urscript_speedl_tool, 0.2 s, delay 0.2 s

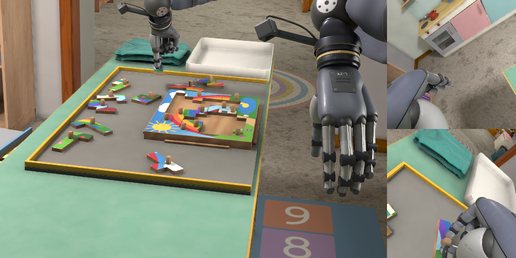R -77 507 1804, 0 100 1, 18 -1 98, 2, tips 15 33 124, 16 57 125, 7 44 71, -9 41 62, -21 39 56. L 200 364 807, 0 100 0, -2 0 100, 96, tips 15 12 123, 21 -106 124, 4 -106 125, -13 -107 122, -28 -104 102. Base. Camera 595, 2 37 93, 100 -5 0

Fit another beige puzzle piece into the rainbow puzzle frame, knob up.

speedl(in_tool([-0.109, -0.098, 0.001, 0.01, 0.03, -0.73]), a=5) # right
rq_move(255) # right
set_thumb([0.000, 0.000, 0.000]) # right
set_index([0.000, 0.000, 0.000]) # right
set_middle([0.000, 0.000, 0.000]) # right
set_ring([0.000, 0.000, 0.000]) # right
set_little([0.000, 0.000, 0.000]) # right
speedl(in_tool([0.000, 0.000, 0.000, 0.00, 0.00, 0.00]), a=5) # left
rq_move(0) # left
set_thumb([0.000, 0.000, 0.000]) # left
set_index([0.000, 0.000, 0.000]) # left
set_middle([0.000, 0.000, 0.000]) # left
set_ring([0.000, 0.000, 0.000]) # left
set_little([0.000, 0.000, 0.000]) # left
set_base([0.000, 0.000, 0.00])
